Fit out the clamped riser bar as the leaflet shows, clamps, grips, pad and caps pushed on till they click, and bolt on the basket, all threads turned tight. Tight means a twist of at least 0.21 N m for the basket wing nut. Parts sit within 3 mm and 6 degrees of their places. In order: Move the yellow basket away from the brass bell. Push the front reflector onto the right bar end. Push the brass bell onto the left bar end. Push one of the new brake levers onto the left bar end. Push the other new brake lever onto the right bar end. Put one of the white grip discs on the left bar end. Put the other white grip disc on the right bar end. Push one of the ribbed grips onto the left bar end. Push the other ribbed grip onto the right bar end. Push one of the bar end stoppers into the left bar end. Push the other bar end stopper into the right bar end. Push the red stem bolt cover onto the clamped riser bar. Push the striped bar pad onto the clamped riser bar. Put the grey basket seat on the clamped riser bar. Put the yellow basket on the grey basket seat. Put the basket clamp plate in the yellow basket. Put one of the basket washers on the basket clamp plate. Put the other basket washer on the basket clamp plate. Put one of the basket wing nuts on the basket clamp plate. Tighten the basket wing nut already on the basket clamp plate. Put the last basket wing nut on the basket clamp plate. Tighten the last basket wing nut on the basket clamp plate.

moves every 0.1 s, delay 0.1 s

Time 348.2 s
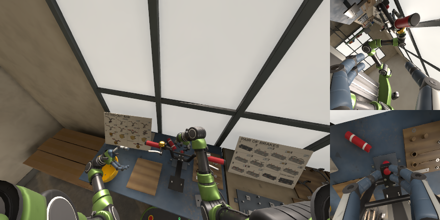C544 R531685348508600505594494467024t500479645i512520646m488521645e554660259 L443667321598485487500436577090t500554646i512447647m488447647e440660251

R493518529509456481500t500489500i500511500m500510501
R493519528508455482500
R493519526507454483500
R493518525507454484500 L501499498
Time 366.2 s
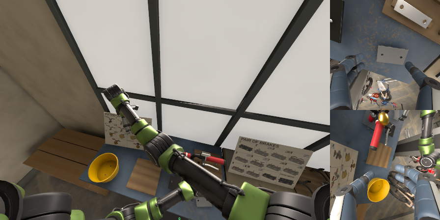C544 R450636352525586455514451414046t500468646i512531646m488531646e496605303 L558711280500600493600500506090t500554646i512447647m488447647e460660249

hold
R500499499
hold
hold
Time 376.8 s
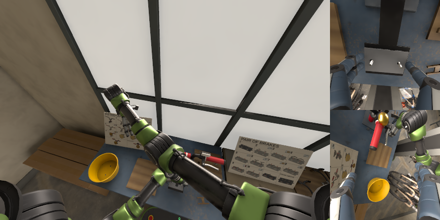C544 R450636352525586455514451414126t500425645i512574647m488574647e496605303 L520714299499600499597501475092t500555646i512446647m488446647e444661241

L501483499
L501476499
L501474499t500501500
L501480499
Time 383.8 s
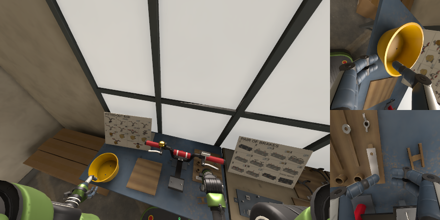C544 R564717301500600500474500403022t500480630i512519631m488519631e552650199 L392700295500585553500447585032t500525645i512476647m488476647e477655240

hold
R499500501
hold
L500500500
hold
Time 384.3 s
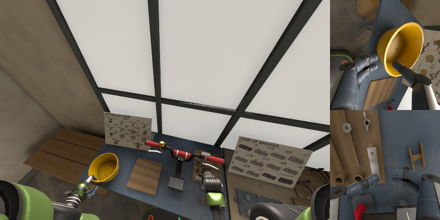C544 R564717301500600500474500403022t500480630i512519631m488519631e553650199 L392700295500585553500447585032t500525645i512476647m488476647e477655240

hold
L502512506500497500500
L503523511501495500500
L504530515501494500500
L502529515
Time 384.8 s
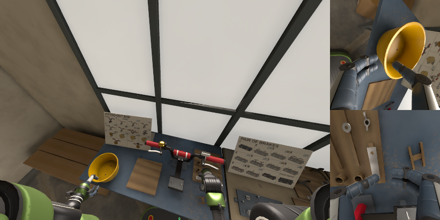C544 R564717301500600500474500403022t500480630i512519631m488519631e553650199 L392704297499585553498447585032t500525645i512476647m488476647e477655239

L501520510
L500511506500499500500
hold
hold
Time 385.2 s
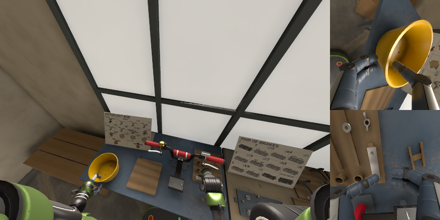C544 R564717301500600500474500403022t500480630i512519631m488519631e553650199 L393710301497584553495447584032t500525645i512476647m488476647e477655236

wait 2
Lt500496500i500505500m500505500
hold
Lt500496500i500505500m500505500
Lt500496500i500505500m500505500
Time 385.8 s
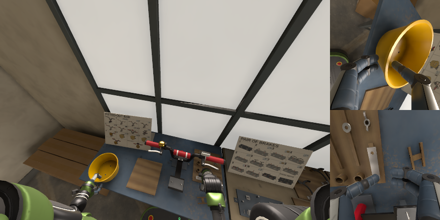C544 R564717301500600500474500403022t500480630i512519631m488519631e553650199 L393710301497585553495447584026t500522645i512479647m488479647e477655236

Lt500496500i500505500m500505500
Lt500496500i500505500m500505500
Lt500496500i500505500m500505500
Lt500496500i500505500m500505500
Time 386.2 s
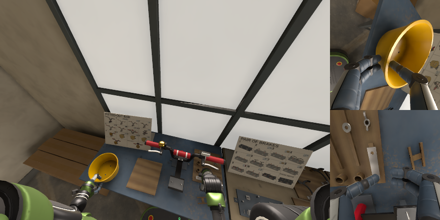C544 R564717301500600500474500403022t500480630i512519631m488519631e553650199 L393710301497585553495447584016t500518645i512484647m488485647e477655236

Lt500496500i500505500m500505500
Lt500496500i500505500m500505500
Lt500496501i500505500m500501500
Lt500496501i500505500
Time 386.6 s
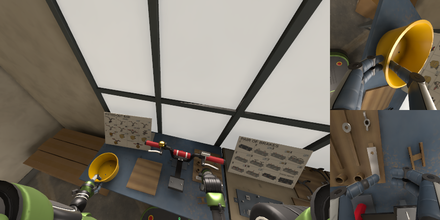C544 R564717301500600500474500403022t500480630i512519631m488519631e553650199 L393710301497585553495447584007t500513645i512490647m488489647e477655236

Lt500495500i500505500
Lt500498499i500501499m500502499
Lt500486493i500511494m500512495
Lt500475484i500521488m500521489
Lt500467477i500528483m500527485
Lt500469478
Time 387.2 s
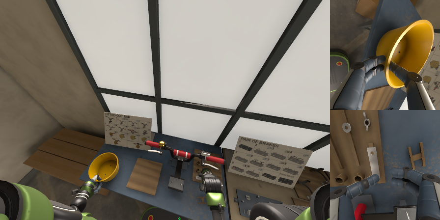C544 R564717301500600500474500403022t500480630i512519631m488519631e553650199 L393710301497585553495447584000t500509645i512494646m488492646e477655236

Lt500470479i500526485
Lt500471480
hold
hold
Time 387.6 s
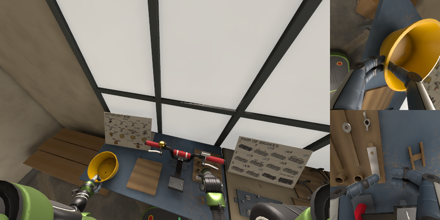C544 R564717301500600500474500403022t500480630i512519631m488519631e553650199 L393710301497585553495447585000t500507644i512494646m488493645e477655236

hold
hold
L500499499
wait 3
R494492486500496499500 L500486499
R488483472500492499500 L503475500500501499500
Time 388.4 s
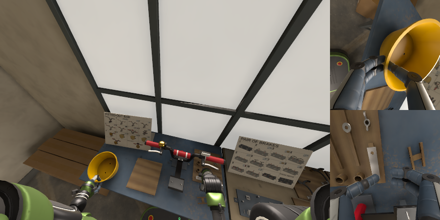C544 R564717301500600500474500403022t500480630i512519631m488519631e553650199 L393710301497585553495447585000t500507644i512494646m488493645e477655236

R481473456499488499500 L516469504498509497500
R478468447499486499500 L533472508496518495500
R478467446498486500500 L550478512494528493500
R480469451498487501500 L561484514492534492500
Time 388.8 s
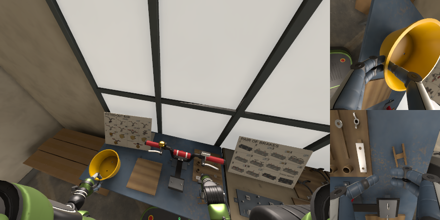C544 R558710289502600500486500401022t500480630i512519631m488519631e557644189 L398702302505586551502449586000t500507644i512494646m488493645e477655235

R487478466498490502500 L567487513491538491500
R492487481 L570488512491540491500
L571488510492541491500
L572488508493542492500
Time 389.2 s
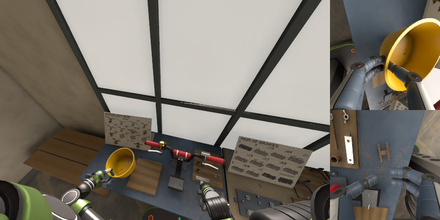C544 R554703279501600498496498400022t500480630i512519631m488519631e565635178 L418698306529589535531456584000t500507644i512494646m488493645e473656230

R499500499500500500500 L572487506494541493500
L573486504496540494500
L574486501498538496500t500471481i500527484
L574486499501536497500
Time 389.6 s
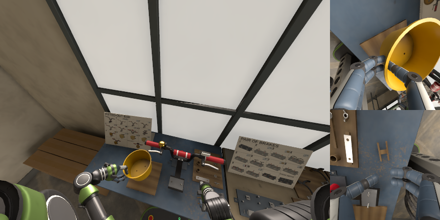C544 R554703278500600498496498400022t500480630i512519631m488519631e566634178 L441694307545588513561459567000t500507644i512494646m488493645e464657225

L574486496503533497500
L574487494506530497500
L574488492508527498500
L573489490510525498500
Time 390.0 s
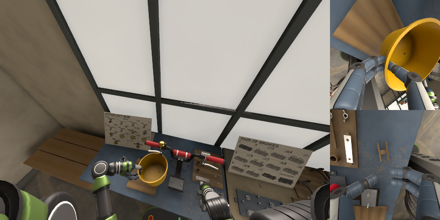C544 R554703278500600498496498400022t500480630i512519631m488519631e566634178 L463690306548588499580457542000t500507644i512494646m488493645e456657221

L572490488511523499500
L570492487512522499500
L565494486513520499500
L556497487512517499500
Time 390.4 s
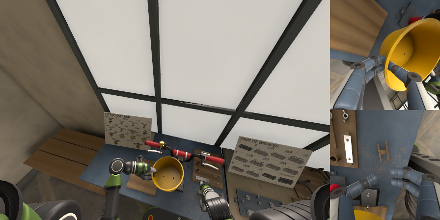C544 R554703278500600498496498400022t500480630i512519631m488519631e566634178 L484688303547588497587454516000t500507644i512494646m488493645e448657217

L539498490509512499500
hold
hold
L503500499
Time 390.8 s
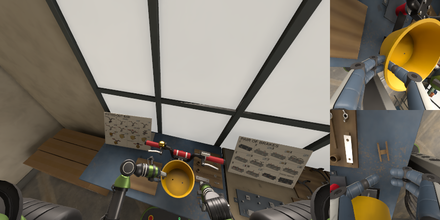C544 R554703278500600498496498400022t500480630i512519631m488519631e566634178 L496687300546589499589454501000t500507644i512494646m488493645e441657216

hold
L501500500
hold
L500501500500499500500
L500507498500496504500
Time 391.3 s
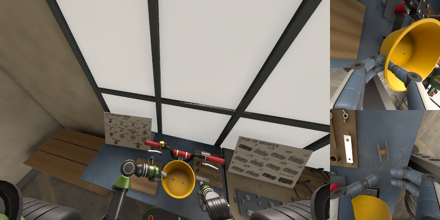C544 R554703278500600498496498400022t500480630i512519631m488519631e566634178 L497687300547588499588453500000t500507644i512494646m488493645e441657216

L501513495500493508500
L501513495501494508500
hold
L500504498501498502500
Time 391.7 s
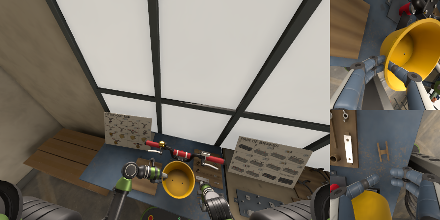C544 R554703278500600498496498400022t500480630i512519631m488519631e566634178 L497690299541591501591459504000t500507644i512494646m488493645e438656214

L499501499
hold
hold
L499499500500500500500t500472482m500526485
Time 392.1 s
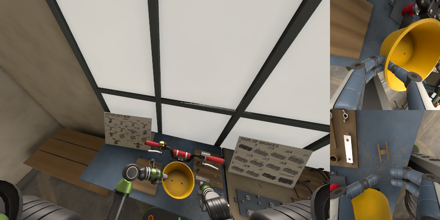C544 R554703278500600498496498400022t500480630i512519631m488519631e566634178 L497691299539592503592461506000t500507644i512494646m488493645e437655213

hold
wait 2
L500504500499500500500
L500508500
L500511500
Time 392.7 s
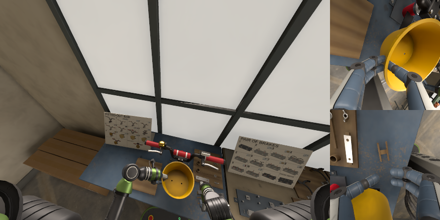C544 R554703278500600498496498400022t500480630i512519631m488519631e566634178 L497692299539592502592461506000t500507644i512494646m488493645e437655213

L500510500
hold
hold
hold
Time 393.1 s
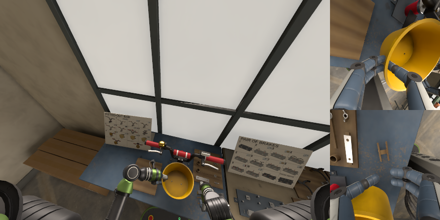C544 R554703278500600498496498400022t500480630i512519631m488519631e566634178 L497695299539592502592461506000t500507644i512494646m488493645e437655213

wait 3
L500505500
L500509500
L500510500
hold
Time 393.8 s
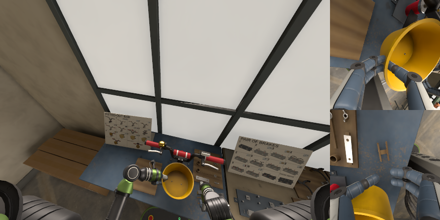C544 R554703278500600498496498400022t500480630i512519631m488519631e566634178 L497696299538592502592461506000t500507644i512494646m488493645e437655213

hold
hold
hold
Lt500485493i500515493m500514494
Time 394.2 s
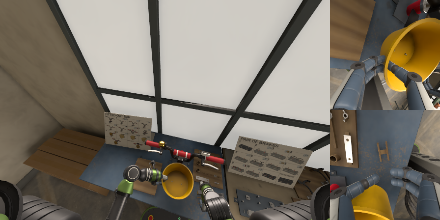C544 R554703279500600498496498400022t500480630i512519631m488519631e566634178 L497697299539592502592461506000t500507644i512494646m488493645e438655213

Lt500501500i500501500m500501500
Lt500501500i500499500m500499500
Lt500502500i500497500m500497500
Lt500502499i500496500m500496500
Lt500508500i500489500m500491500
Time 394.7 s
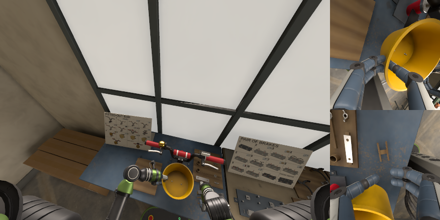C544 R554703279500600498496498400022t500480630i512519631m488519631e566634178 L497697299539592502592461506001t500510645i512493646m488492646e437655213

Lt500515500i500486500m500487500
Lt500512501m500489501
Lt500507501i500493501
hold
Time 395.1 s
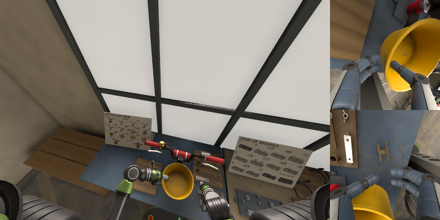C544 R554703278500600498496498400022t500480630i512519631m488519631e566634178 L497698299539592502592461506025t500522645i512481646m488480646e437655213

hold
Li500499500m500499500
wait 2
R505508513501504499500 L493485500
R511517527501508499500 L486471500
R518527543501512499500 L476462505500496501500
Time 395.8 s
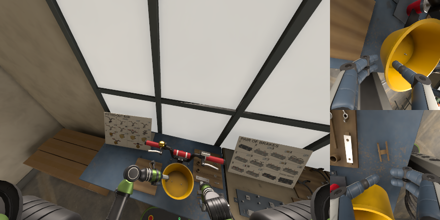C544 R554703279501600498496499400022t500480630i512519631m488519631e566634178 L496697299539592502592461506030t500524645i512477647m488477647e438655213

R522532553501514499500 L469464511499492501500
R523533554501514500500 L463475518499487501500
R522529550501513501500 L463486521499485500500
R516520535501510501500 L472494517500487500500
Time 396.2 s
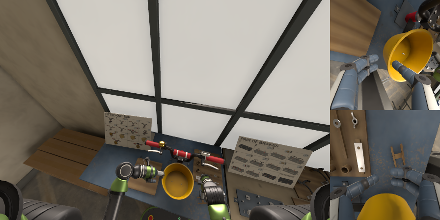C544 R560712293501600499483500402022t500480630i512519631m488519631e556645191 L488686301538592504591461512030t500524645i512477647m488477647e442655212

L483498510
hold
hold
hold
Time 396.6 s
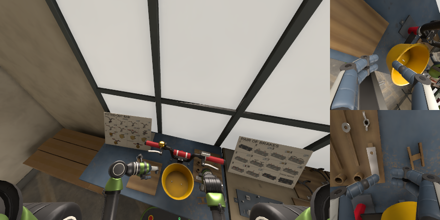C544 R563717301500600500474500403022t500480630i512519631m488519631e553650199 L481685305538592508589461522030t500524645i512477647m488477647e446655212

R500500500 L500500500
hold
hold
hold
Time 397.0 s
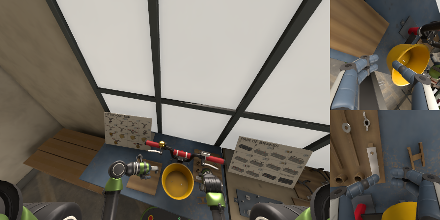C544 R564717301500600500474500403022t500480630i512519631m488519631e553650199 L481685305538592508590461522030t500524645i512477647m488477647e446655212

L500500501
hold
hold
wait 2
R502506508 L500500499
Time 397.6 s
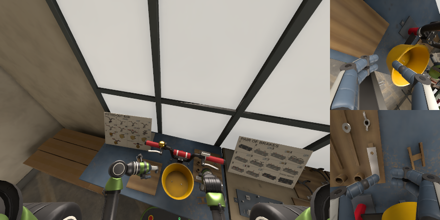C544 R564717301500600500474500403022t500480630i512519631m488519631e553650199 L481685306538592508590461522030t500524645i512477647m488477647e446655212

R504512516
R505519521
R504522519
R503523513
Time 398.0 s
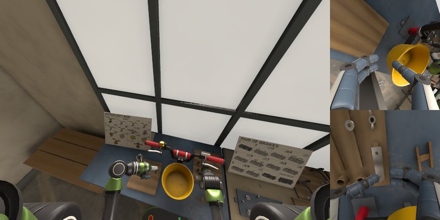C544 R565721306500600500474500403022t500480630i512519631m488519631e552652203 L481685306538592508590461522030t500524645i512477647m488477647e446655212

R501521507
R500515502
hold
hold
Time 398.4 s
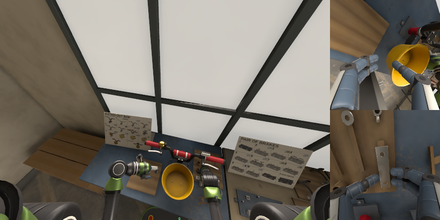C544 R565727308500600500474500403022t500480630i512519631m488519631e552654207 L481685306538592508590461522030t500524645i512477647m488477647e446655212

hold
hold
Rt500504500i500496500m500496500
Rt500505500i500495500m500495500
Rt500505500i500495500m500495500
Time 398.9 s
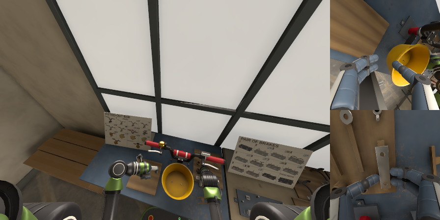C544 R565727308500600500474500403019t500482630i512517631m488517631e553654207 L481685306538592508590461522030t500524645i512477647m488477647e446655212

Ri500495500m500495500
Rt500502499i500499499m500499499
Rt500503498i500498498m500498498
hold
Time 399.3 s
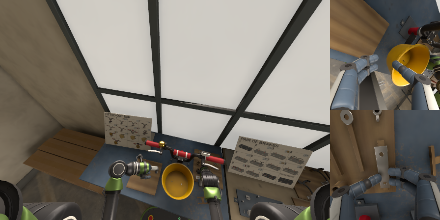C544 R565727308500600500474500403012t500485629i512514631m488514631e553654207 L481685306538592508590461522030t500524645i512477647m488477647e446655212

Rt500504498i500497499m500497499
Ri500496499m500496499
Rt500505498
hold
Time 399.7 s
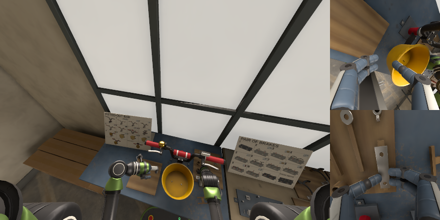C544 R565727308500600500474500403012t500485629i512514631m488515630e553654207 L481685306538592508590461522030t500524645i512477647m488477647e446655212

hold
R500500500
hold
R500499500
R501498500
hold
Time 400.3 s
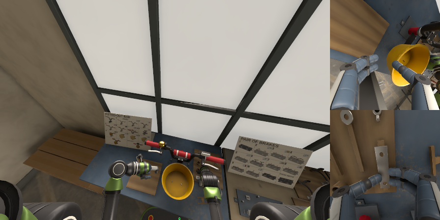C544 R565727308500600500474500403012t500485629i512514631m488514631e553654207 L481685306538592508590461522030t500524645i512477647m488477647e446655212

R500497500
R500495500
R500493500
R500488499
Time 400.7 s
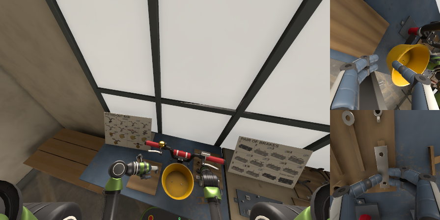C544 R565726308500600500474500403011t500486629i512514631m488514631e552654207 L481685306538592508590461522030t500524645i512477647m488477647e446655212

R500485499
R500487499
hold
Rt500503499i500497499m500497499
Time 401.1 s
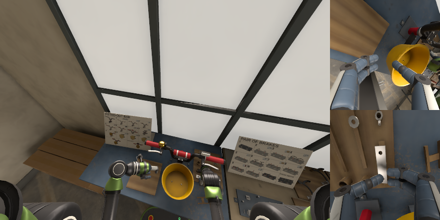C544 R565722308500600500474500403005t500489627i512511630m488511629e552654206 L481685306538592508590461522030t500524645i512477647m488477647e446655212

hold
Rt500502502i500497501m500497501
Ri500497502m500497502
Rt500502502i500497501m500497501
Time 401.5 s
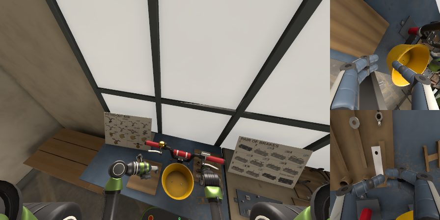C544 R565722308500600500474500403000t500492628i512509630m488509630e552654206 L481685306538592508590461522030t500524645i512477647m488477647e446655212

Rt500503501i500496500m500496500 Lt500504501i500496501m500496501
Rt500501499i500499499m500499499 Lt500518504i500482504m500482504
Rt500503498i500497499m500497499 Lt500536504i500466504m500466504
Rt500504497i500497498m500497498 Lt500543499i500461500m500461500
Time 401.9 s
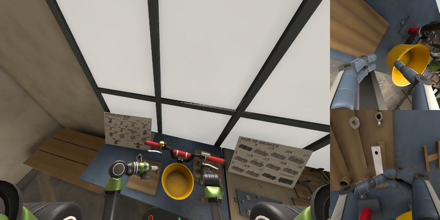C544 R565722308500600500474500403000t500494629i512506630m488506630e552654206 L481685306538592508590461522050t500534648i512467649m488467649e446655212

Rt500504498m500497499 Lt500533496i500465496m500465496
Lt500519495
Lt500508498
hold
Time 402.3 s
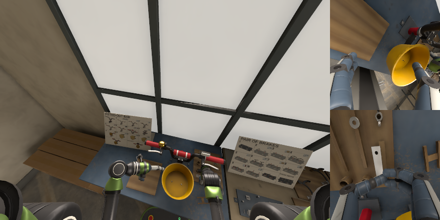C544 R565722308500600500474500403000t500496627i512504629m488504629e552654206 L481685306538592508590461522126t500573646i512428647m488428647e446655212

R500499500t500502499 L500500500t500499500i500500499m500500499
R499491495504502501500t500500501i500500501m500500501 L495503505502500503500t500489500i500509500m500510500
R499489494505502501500 L494503506t500488500i500512500m500512500
Rm500499500 L495502505502499503500t500489500i500511500m500511500
R499495497i500499500 Lt500490499i500511499m500510499
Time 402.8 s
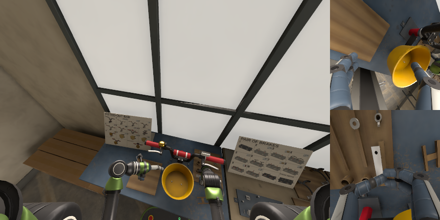C544 R565720307500600502473502404000t500495629i512505630m488505630e552653204 L480686307536593509590463522114t500566646i512435647m488435647e446656213

Lt500489500i500511500m500511500
Ri500498499 Lt500489500i500511500m500511500
R500500500 Lt500489500i500512499m500512499
Lt500489496i500512495m500512495
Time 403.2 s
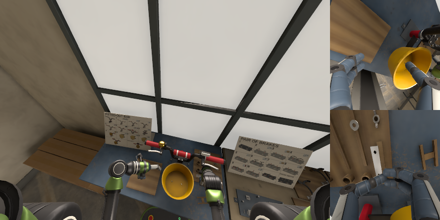C544 R565719307499600504472504404000t500495629i512505630m488505630e552652203 L480686307535593511590464522089t500553646i512448647m488448647e446656213

Lt500489492i500512490m500512490
Lt500487485i500513485m500513485
Lt500488487i500511488m500511488
Lt500489491i500511493m500511493
